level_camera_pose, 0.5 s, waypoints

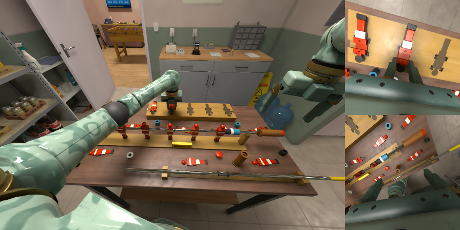R 353 246 264, 0 100 0, 94 0 -33, 110. L -4 453 540, 0 98 19, 100 0 -4, 30. Base. Head 20 44. Camera 529, 0 69 72, 100 0 0
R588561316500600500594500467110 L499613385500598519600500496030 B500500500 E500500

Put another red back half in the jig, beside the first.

L499616384501598520600499499022
